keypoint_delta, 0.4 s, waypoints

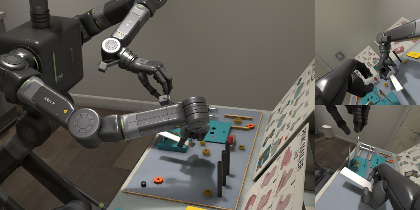R 42 739 1197, -32 94 15, 42 0 91, 10, tips 18 29 107, 18 63 108, 7 45 63, -10 42 56, -22 42 51. L -20 605 1290, 45 87 -21, -77 50 40, 20, tips 16 -29 124, 24 -64 125, 7 -64 125, -10 -40 66, -21 -39 60. Base. Camera 821, -3 45 89, 100 6 0

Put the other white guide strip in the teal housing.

R517470492452463553447462532t500509496i502489495m500500501r500500500l500500500 L473502490533477462525456459t500500500i500499500m500499500r500500500l500499499 B500500500
